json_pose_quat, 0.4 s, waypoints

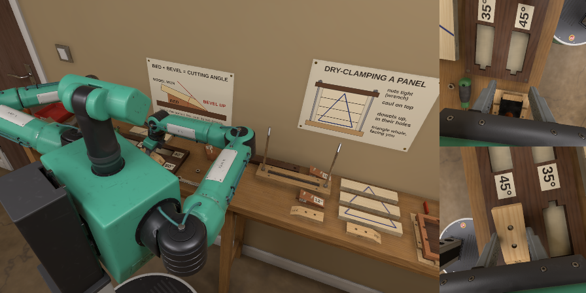R 365 325 61, -13 33 -94, 93 36 0, 43. L 285 535 139, 1 -1 -100, -93 -36 -1, 54. Base. Camera -155 -550 885, 59 52 -62, 68 -74 2
{"right": {"position": [0.365, 0.325, 0.061], "rotation": [0.146, -0.556, -0.812, -0.100], "gripper": 0.043}, "left": {"position": [0.285, 0.535, 0.139], "rotation": [0.000, -0.826, 0.564, -0.006], "gripper": 0.054}, "base": [0.000, 0.000, 0.000]}

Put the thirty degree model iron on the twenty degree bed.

{"right": {"position": [0.365, 0.325, 0.060], "rotation": [0.142, -0.556, -0.813, -0.100], "gripper": 0.054}}
